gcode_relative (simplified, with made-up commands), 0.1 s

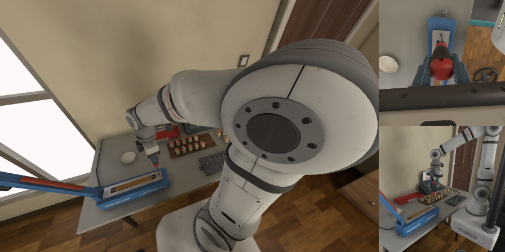R 353 167 255, 1 1 -100, -98 -19 -1, 31. Base. Camera 2 122 724, 70 -24 -67, -33 -94 0

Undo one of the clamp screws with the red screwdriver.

G91 G1 X0.3 Y-0.9 Z0.3 A-0.1 B-0.2 C13.0 S0.0
